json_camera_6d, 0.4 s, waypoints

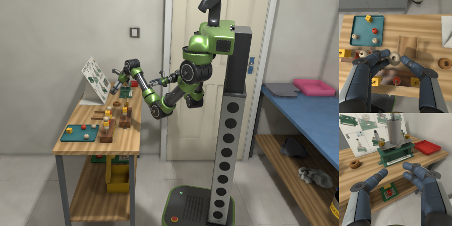R -149 -228 2325, -90 14 42, 34 -39 86, 32, tips 0 -26 146, 12 24 147, -12 24 147. L -364 -141 1919, -60 77 22, -6 -31 95, 22, tips 0 20 145, 12 -19 146, -12 -19 147. Base. Camera 904, 4 -91 -42
{"right": {"position": [-0.149, -0.228, 2.325], "rotation": [-0.286, -0.910, -0.299, 0.339, -0.388, 0.857], "gripper": 0.032, "thumb": [0.000, -0.026, 0.146], "index": [0.012, 0.024, 0.147], "middle": [-0.012, 0.024, 0.147]}, "left": {"position": [-0.364, -0.141, 1.919], "rotation": [-0.798, -0.558, -0.228, -0.055, -0.309, 0.949], "gripper": 0.022, "thumb": [0.000, 0.020, 0.145], "index": [0.012, -0.019, 0.146], "middle": [-0.012, -0.019, 0.147]}, "base": [0.000, 0.000, 0.000]}

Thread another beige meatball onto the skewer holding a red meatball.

{"right": {"position": [-0.149, -0.228, 2.324], "rotation": [-0.287, -0.910, -0.299, 0.339, -0.389, 0.857], "gripper": 0.032, "thumb": [0.000, -0.026, 0.146], "index": [0.012, 0.024, 0.147], "middle": [-0.012, 0.024, 0.147]}, "left": {"position": [-0.356, -0.149, 1.925], "rotation": [-0.799, -0.554, -0.236, -0.068, -0.307, 0.949], "gripper": 0.007, "thumb": [0.000, 0.018, 0.144], "index": [0.012, -0.018, 0.146], "middle": [-0.012, -0.017, 0.146]}, "base": [0.000, 0.000, 0.000]}
